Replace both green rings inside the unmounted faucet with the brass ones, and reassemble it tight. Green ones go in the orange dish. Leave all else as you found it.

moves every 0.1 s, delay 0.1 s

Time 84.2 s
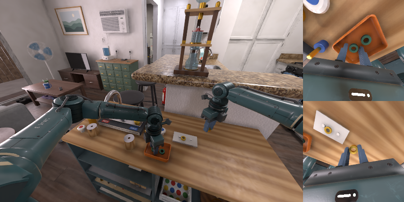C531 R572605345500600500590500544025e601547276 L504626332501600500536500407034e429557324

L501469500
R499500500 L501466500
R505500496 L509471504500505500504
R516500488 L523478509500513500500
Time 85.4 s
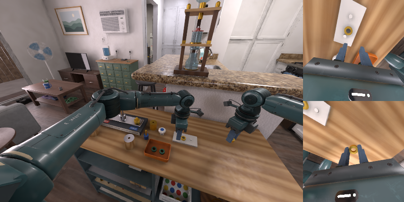C531 R592605328500600500590500544025e618547259 L537614344501600499478499402038e462552325

R512500490 L520508508501517499500
R505500496 L509504504
R501500499 L502501501501502500500
hold
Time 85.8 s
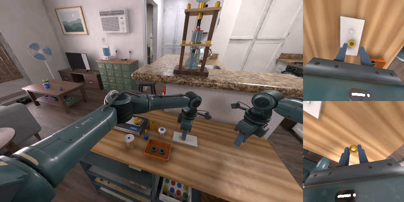C531 R596605325500600500590500544025e621547254 L544616347501600500460500408038e473554322

L499500500500500500500
hold
L501504502
L502511504
L503516504
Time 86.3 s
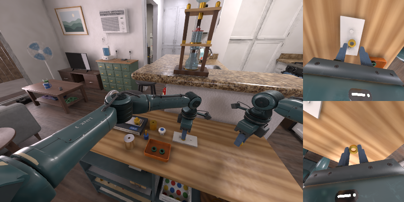C531 R597605325500600500590500544025e622547254 L544617347501600500460501409038e473554322

L502515502
L500512501
L499509500
L500506500
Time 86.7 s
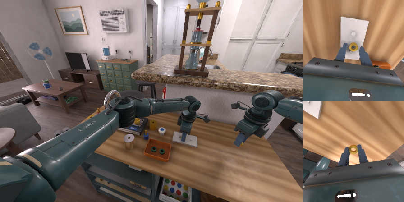C531 R596605325500600500590500544025e621547254 L545623348501600500460500409038e475558321

hold
hold
hold
L500500500500500500462
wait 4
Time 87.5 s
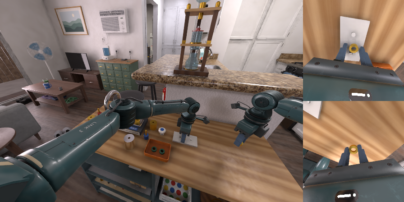C531 R596605325500600500590500544025e621547254 L545624349501600500460501408038e475559321

hold
hold
hold
hold
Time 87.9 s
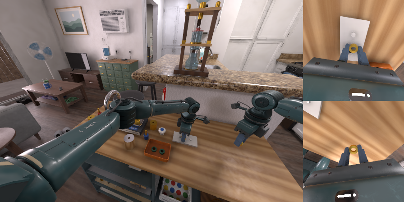C531 R596605325500600500590500544025e621547254 L545624349501600500460501408025e475559321

hold
L500494500
R499500500 L499486500500499500500
R495500502 L497470501500493500500e493483504
R490500503 L494457501500487500500e491475506
R487499504 L491449502500483500500e488472506
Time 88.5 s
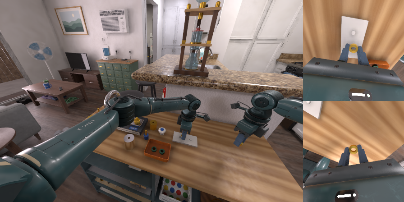C531 R596605325500600500590500544025e621547254 L545618348501600500463501407025e474555322

R487499504 L490449502499483500500e488475504
R487499505 L489449502499483500500e490474503
R487501504 L489450502500483500500e492474502
R487500504 L488450502500483500500e492474501
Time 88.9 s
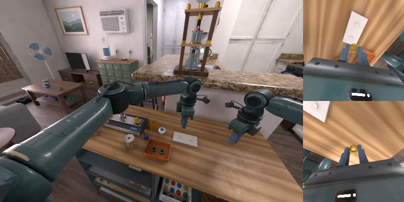C531 R590605327500600500590500544025e619547258 L540597349501600500487500401025e469544324

R487500504 L487450503499483500500e492475499
R487500504 L486450503499483500500e493475498
R487500504 L486451503500483501500e494475496
R487499504 L484450503500483500500
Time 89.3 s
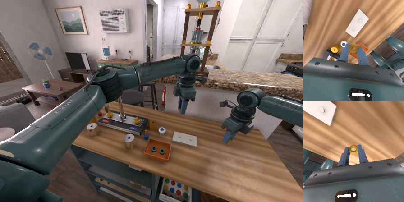C531 R585605328500600500590500544025e617547261 L535576350502600500512500401025e465533323

R488500504 L483453504500483500500
R490500504 L483464504500483500500
R493500503 L485477503500484501500
R496500501 L490488502499490501500
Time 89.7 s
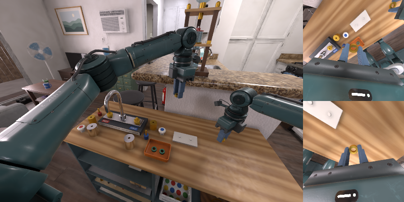C531 R580605330500600500590500544025e614547264 L529557352502600500536500407025e462525322

L496495501500496500500
R500500500
L500501500500500500500
hold
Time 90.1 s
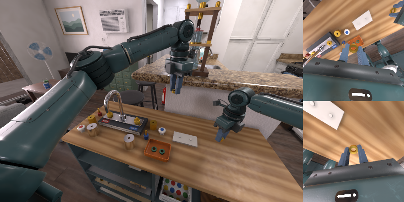C531 R579605330500600500590500544025e614547264 L526554352501600500544500410025e461523322

hold
L501500499
L501501499
hold
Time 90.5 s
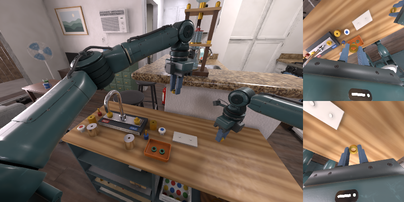C531 R579605330500600500590500544025e614547264 L526554352501600500544499410025e461523322

hold
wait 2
B500503500
B500507500
B499511500
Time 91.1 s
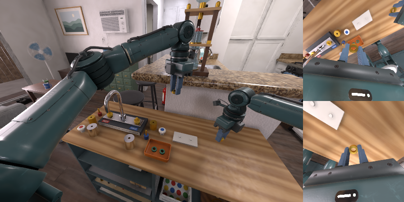C531 R579605330500600500590500544025e614547264 L526555352501600500544499410025e461523322

B499514500
B499518500
B499521499
B499524499
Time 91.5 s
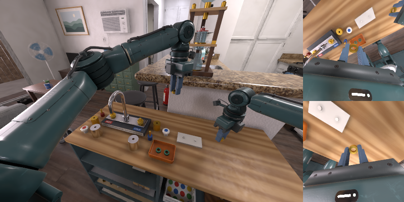C531 R579605330500600500590500544025e615547264 L526555352501600500544499410025e462523321

B499527499
B499530500
B499532500
B499534500
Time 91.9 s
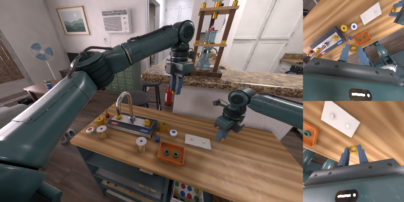C531 R579605330500600500590500544025e614547264 L526555352501600500544499410025e461523322

B498536499
B498538499
B498539499
B498540499
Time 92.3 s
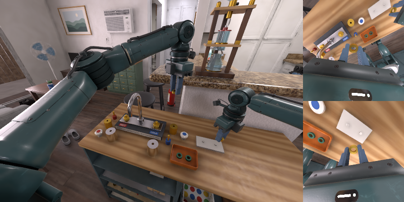C531 R579605330500600500590500544025e614547264 L526555352501600500544499410025e461523322

B498540499
B498541500
B499540500
B499540499
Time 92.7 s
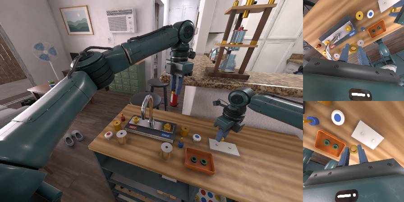C531 R579605330500600500590500544025e616547264 L526555352501600500544499410025e463523321

B498539499
B498538499
B498536500
B499535500
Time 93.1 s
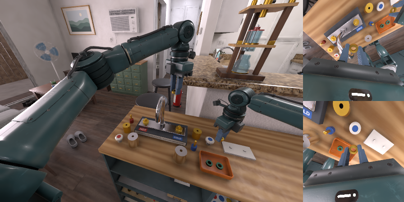C531 R579605330500600500590500544025e616547264 L526555352501600500544499410025e463523321

B499533500
B499531499
B498528499
B498525499
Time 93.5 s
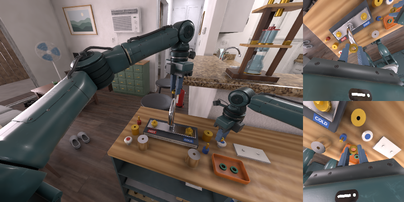C531 R579605330500600500590500544025e615547264 L526555352501600500544499410025e462523321

B499522500
B500518500
B500515500
B499512500
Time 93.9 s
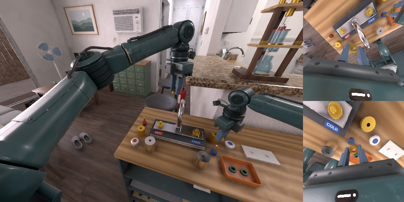C531 R579605330500600500590500544025e615547264 L526555352501600500544499410025e462523321

B499508500
B500504500
hold
hold
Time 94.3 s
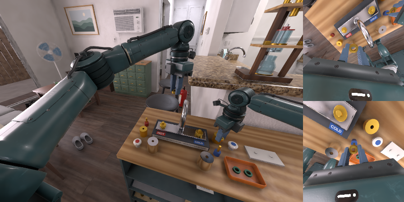C531 R579605330500600500590500544025e614547264 L526555352501600500544499410025e461523322

hold
hold
R495500507 L485512502
R490500513 L471524505
R486501517 L469536509
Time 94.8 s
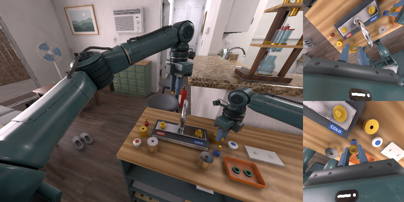C531 R578605331500600500590500544025e613547265 L524556352501600500544500410025e458524323

R487501517 L479542511
R488502517 L490547511
R488502517 L495548512e494519504
R487503516501499500500 L499548513501499500500e498520503
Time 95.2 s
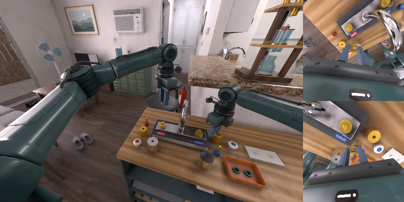C531 R573605338500600500590500544025e607548271 L515573356501600500544499410025e447534326

R488503516 L502547514501499500500e505520503
R488503516 L506547513
R488503516 L507546512
R490502513 L505539509
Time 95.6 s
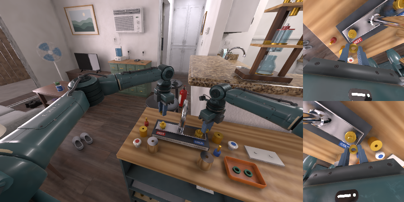C531 R568606345500600500589500545025e600548277 L516593362501600500545500411025e449542327

R493501510 L503528506
R496500505 L502515503
hold
R500500500
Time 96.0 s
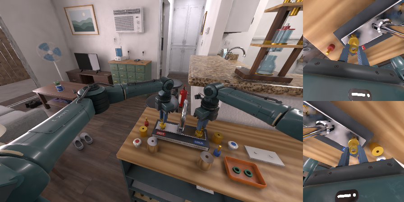C531 R565607349500600500589500545025e594549280 L517605365501600500545500411025e452549327

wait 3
L500499500
L499498500
hold
hold
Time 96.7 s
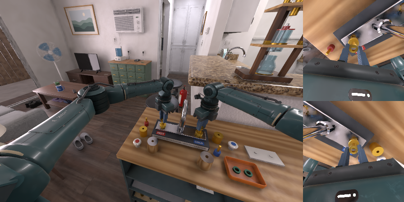C531 R565607349500600500589500545025e594549280 L517605365501600500545500411025e452549327

hold
R500501500 L501501500
R501503500499499500500 L501503499
R501505500 L501505499
R500505500500500500500 L501506500
